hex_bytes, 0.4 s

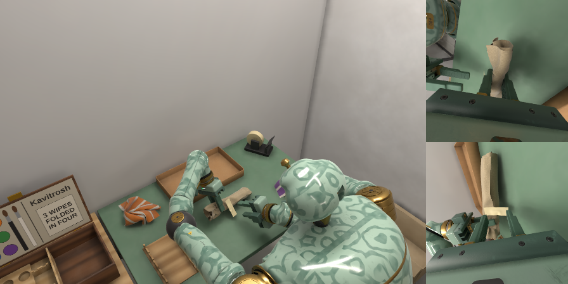R 79 1018 832, -65 50 57, 37 87 -34, 40. L -14 1032 853, 36 88 -30, -66 47 59, 20. Base. Camera 1087, -2 64 77, 100 4 0

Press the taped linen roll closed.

800800800800800800A308027A6798800800800D8E800800800
